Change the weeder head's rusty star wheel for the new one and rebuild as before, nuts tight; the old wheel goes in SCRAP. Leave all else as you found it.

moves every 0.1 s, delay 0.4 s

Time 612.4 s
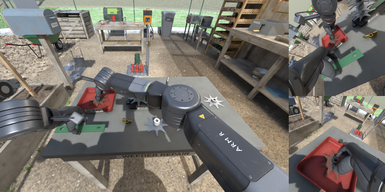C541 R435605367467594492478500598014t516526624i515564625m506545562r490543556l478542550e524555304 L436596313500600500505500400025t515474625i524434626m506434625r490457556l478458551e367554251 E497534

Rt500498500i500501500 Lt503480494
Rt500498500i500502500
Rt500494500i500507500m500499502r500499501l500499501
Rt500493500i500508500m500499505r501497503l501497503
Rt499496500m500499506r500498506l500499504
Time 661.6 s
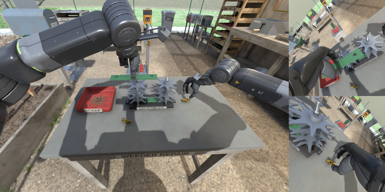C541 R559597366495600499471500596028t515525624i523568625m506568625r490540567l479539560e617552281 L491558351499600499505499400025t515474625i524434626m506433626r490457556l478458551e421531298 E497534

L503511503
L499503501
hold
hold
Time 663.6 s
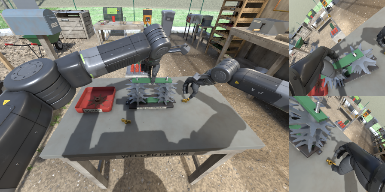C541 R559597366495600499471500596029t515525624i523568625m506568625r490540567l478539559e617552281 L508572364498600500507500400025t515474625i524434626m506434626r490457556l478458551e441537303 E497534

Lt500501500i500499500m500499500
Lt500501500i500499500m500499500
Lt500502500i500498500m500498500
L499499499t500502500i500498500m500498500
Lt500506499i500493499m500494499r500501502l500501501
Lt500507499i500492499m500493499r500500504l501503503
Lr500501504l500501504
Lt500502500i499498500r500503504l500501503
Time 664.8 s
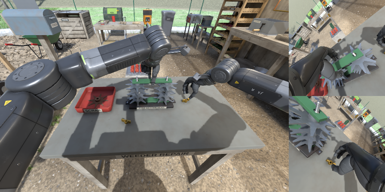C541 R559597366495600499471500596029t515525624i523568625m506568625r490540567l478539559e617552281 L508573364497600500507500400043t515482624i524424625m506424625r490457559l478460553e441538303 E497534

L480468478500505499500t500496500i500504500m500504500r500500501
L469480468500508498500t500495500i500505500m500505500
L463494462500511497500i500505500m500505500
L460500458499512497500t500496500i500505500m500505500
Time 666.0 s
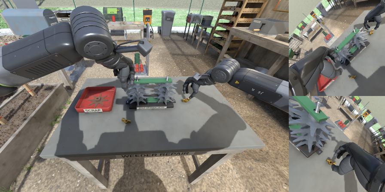C541 R559597366495600499471500596029t515525624i523568625m506568625r490540567l478539559e617552281 L482562335504600500479501402029t515476624i523432625m506432625r490460566l478461559e404536292 E497534

L500552499i499500500e495525497
L500542499
L499530499
L499515499
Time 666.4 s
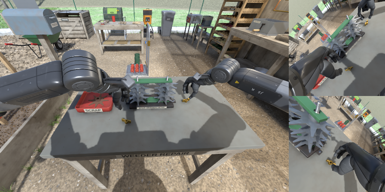C541 R559597366495600499471500596029t515525624i523568625m506568625r490540567l478539559e617552281 L477581329505600499474500404028t515475624i524432625m506432625r490460566l478461559e393548287 E497534

L499504499
hold
hold
hold
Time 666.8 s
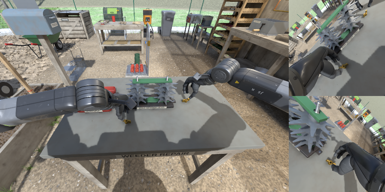C541 R559597366495600499471500596029t515525624i523568625m506568625r490540567l478539559e617552281 L477596329505600499474500404028t515475624i523432625m506432625r490460566l478461559e391556286 E497534

hold
L499499500
hold
hold
L499499499
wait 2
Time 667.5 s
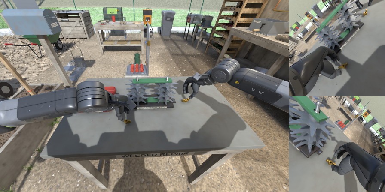C541 R559597366495600499471500596029t515525624i523568625m506568625r490540567l478539559e617552281 L477597330505600499474500403028t515475624i523432625m506432625r490460566l478461559e391557286 E497534

R499508498500499500500 L500509499500501500500
R499518498500497500500t500503500i500497500m500498500 L501519499500502500500t500498500i500503500m500503500
R499525498t500505500i500495500m500496500 L501526499t500495500i500505500m500505500
R500524499i500495500m500496500 L500523499i500505500m500505500
R499516499t500504500i500495500m500495500 L500515498t500496500i500505500m500505500
Rt500504500i500495500m500496500 Lt500496500i500505500m500505500
R499498499i500495500m500495500 L500500499t500496500i500505500m500505500
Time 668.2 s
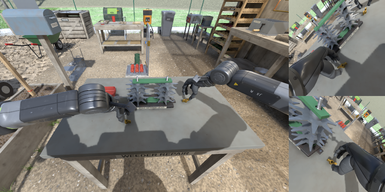C541 R559601366495600498469500595028t515525624i523568625m506568625r490540567l478539559e617553281 L477601330505600499473500404027t515475624i523432625m506432625r490460566l478461559e391559286 E497534

Rt500504500i500494500m500495500 Lt500496500i500506500m500505500
Rt500499500i500499500m500495500 Lt500501500i500501500m500505500
Rt500502499i500498499m500500499r500500499 L499499499t500495499i500502499m500502499
Rt501508498i499496499m500499499 Lt501488497i499504498m500503498r500500498l501499498
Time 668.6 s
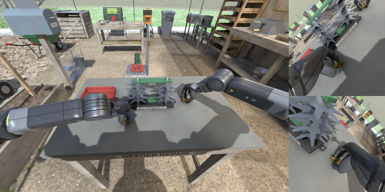C541 R559608366495600498468500595016t515531624i523561626m506562625r490540567l478539559e617556281 L477607329505600499472500404015t515469624i523439626m506439625r490460566l478461559e391563285 E497534

Rt501514496i499494498m500497498r500500497l501500497 Lt501487496r500500497l501499497
Ri499494498m500495498r500500497 Li499505498r500500497
Ri499493498m500494498r500500497 Li499507498m499505498r500500497l501500498
Ri499493498r500500497l501501498 Lr500500497l501500498
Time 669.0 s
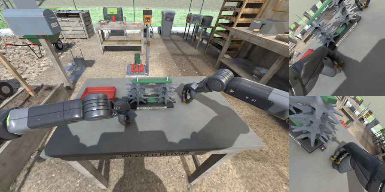C541 R559607366495600498469500595013t515530625i524558626m506558625r490540566l478539559e617556281 L477607330505600499472500404012t515470625i524441626m506443626r490460566l478461559e391563285 E497534

Rt502512496m499493497r500500497l501501498 Ll500500498
Rr500500497l500500498 Lr500500497l500500498
Rr500500497l500500498
Ri498493497l500500498 Lr500499497l500499498
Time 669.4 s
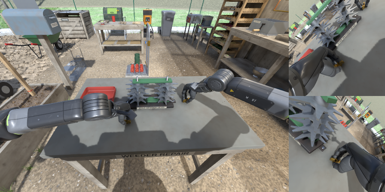C541 R559607366495600498469500595010t515534624i524557626m507559625r490540563l479539557e617556281 L477607329505600499472500404010t515467624i524441626m506442625r490460562l479460556e391563285 E497534

Rt502513496r500501498l500501498
Rr500501498
Rl500501499 Lt501489497i498507498r500499499l500499499
R500497499 L500497499t501488497m500505498
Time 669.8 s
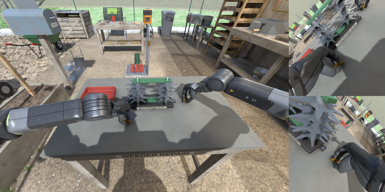C541 R559607366495600498469500595009t515534624i524557626m506559625r490540560l479540554e617556281 L477607329505600499472500404010t515467624i524441626m506443625r490460559l479460554e391563285 E497534

R500487499t503513496r499501499l500501499 L500487499r500499499l500499499
R499475499 L500474499i499508497r499499499e500484502
R499459499 L499458499e501475503
R499449499r500502499 L499447499t501490497m500504498r500499499e501471503
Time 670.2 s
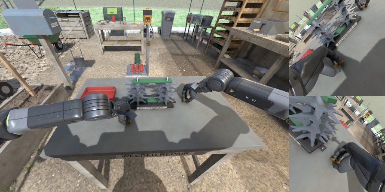C541 R559607366495600498469500595009t515534624i524557625m506559625r490541557l479541552e617556281 L477607329505600499472500404010t515467624i524441626m506443625r490459557l478459552e391563285 E497534

R499442499 L499440499e502470503
R499442499 L500440499e504470503
R498442499 L500440501e508470504
R496444499 L502443505t502488497e511471505
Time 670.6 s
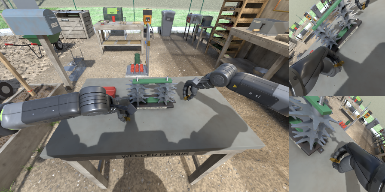C541 R559600366495600498469500595009t515534624i524557625m506558625r490541557l478542551e617553281 L477599329505600499472500404010t515467624i524442626m506443625r490458556l478458551e391558286 E497534

R485448499500498500500 L506449518500501500500e517476509
R472455499500497500500 L512459531500502500500e524480513
R457472498500496500500 L516477544500502500500e530489517
R448485498500495500500 L519490551500502500500t502487496m500505498e533496518
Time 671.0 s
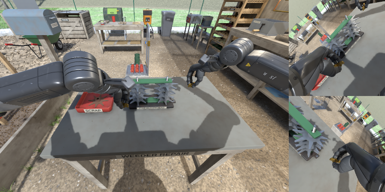C541 R559577366495600499469500595009t515534624i524557625m506558625r490543556l478542551e616545282 L477576330505600499472500404010t515467624i524442625m506443625r490457556l478458551e393546287 E497534

R444495498500494500500 L520498553500502500500t502486495i498508497e536500518
R446499498500495500500 L520500551501502499500t502485495i498509497m500506497e537502517
R459507497500496500500 L515508538501502499500e527505512
R475514497 L508515523
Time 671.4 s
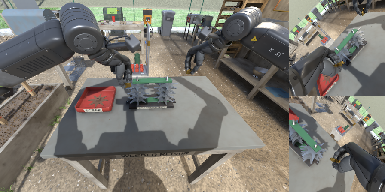C541 R549560366495600498465500594009t515534624i524557625m506558625r490543556l478542551e609537287 L482559341505600498470500405010t515467625i524442625m506443625r490457556l478458551e402537292 E497534

R490510498 L503512510
hold
R500499498
hold
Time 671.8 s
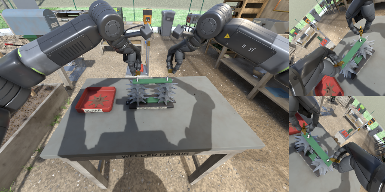C541 R529560365495600498459500591009t515534624i524557625m506558625r490543556l478542551e599535294 L489560360505600497467499406009t515466624i524442626m506443625r490457556l478458551e416538298 E497534

L499500499
hold
hold
L499500498
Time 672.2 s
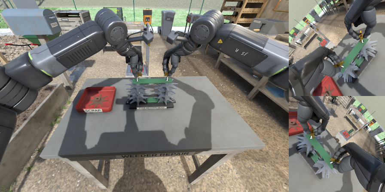C541 R527563365495600498458500591009t515534624i524557625m506558625r490543556l478542551e598536295 L490563363505600498467500406009t515466624i524442626m506443625r490457556l478458551e417539299 E497534

hold
hold
hold
R499499499
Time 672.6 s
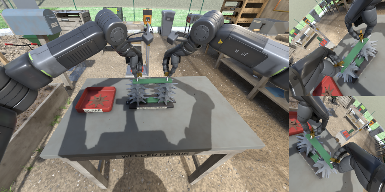C541 R527563365495600498458500591009t515534624i524557625m506558625r490543556l478542551e598536295 L490563363505600498467500406009t515466624i524442626m506443625r490457556l478458551e417540299 E497534

R498500500 L499499500
R498501500
R498501500 L499500500
R499501499 L500501499
R499502499 L500503499t503485495i498510496
R500504498 L500504499
